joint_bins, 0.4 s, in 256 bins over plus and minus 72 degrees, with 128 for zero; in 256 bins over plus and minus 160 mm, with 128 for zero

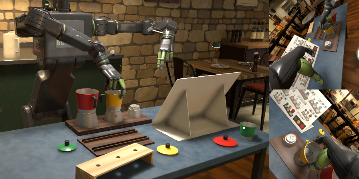R joints 101 15 -116 104 54 -58 90, 490 25 147, 1 1 -100, 96 27 1, 75, tips 14 4 124, 24 94 126, 6 94 125, -10 40 63, -21 39 57. L joints 87 80 -80 101 109 -65 -31, 451 351 252, 0 0 -100, -65 76 0, 96, tips 16 11 123, 23 -105 124, 6 -105 126, -10 -40 66, -22 -39 60. Torso joints 474. Base. Camera 1705 -847 567, -75 61 -26, 62 78 6

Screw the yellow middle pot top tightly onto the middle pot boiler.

121 104 137 103 151 74 187 161 128 128 128 128 128 128 128 128 128 128 128 126 128 128 127 128 128 128 128 128 128 129 255 128 128 128 128 128 128 128 128 128 128 128 128 128 128 128 127 128 128 128
